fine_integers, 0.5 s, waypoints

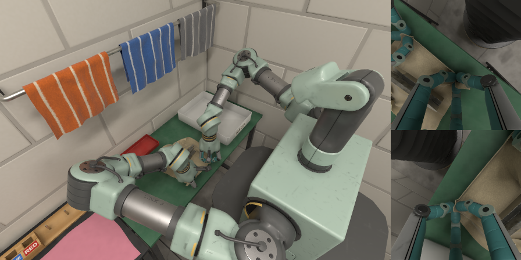R 374 -118 831, -5 0 -100, 100 7 -5, 3, tips 0 -11 143, 9 3 143, -7 4 142. L 372 20 842, 0 -28 -96, -91 40 -11, 1, tips 0 9 143, 7 -3 142, -8 -3 142. Base. Camera 49 362 1625, 45 -53 -72, -78 -62 -3
37434,-11776,83120,-21195,-22704,584,262,0,-1070,14303,885,316,14267,-696,361,14239,37244,2037,84248,15978,-25014,3519,120,0,896,14260,721,-330,14245,-821,-343,14219,0,0,0

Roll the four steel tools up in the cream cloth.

37561,-11746,83105,-20909,-22909,342,2607,0,1279,12725,-2195,-1298,11573,2190,-1254,11647,37394,2138,84469,16091,-24944,3511,2493,0,-1327,12697,-2125,1268,11655,2071,1255,11629,3,0,3
